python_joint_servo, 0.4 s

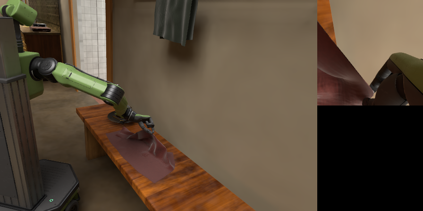R joints -41 77 103 -85 66, 257 -662 143, -47 -70 -55, 78 -62 12, 0, tips 16 40 123, 16 55 123, 7 45 63, -10 43 56. Torso joints 413. Camera -913 -887 796, 92 15 -37, 19 -98 7
arm.servo_j([-0.720, 1.349, 1.796, -1.483, 1.143])
arm.gripper.move(0.000)
arm.move_thumb(0.016, 0.040, 0.123)
arm.move_index(0.016, 0.055, 0.123)
arm.move_middle(0.007, 0.045, 0.063)
arm.move_ring(-0.010, 0.043, 0.056)
torso.move(0.413)

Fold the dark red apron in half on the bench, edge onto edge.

arm.servo_j([-0.895, 1.396, 1.933, -1.615, 1.324])
arm.move_thumb(0.017, 0.048, 0.120)
arm.move_index(0.018, 0.047, 0.120)
arm.move_ring(-0.010, 0.042, 0.057)
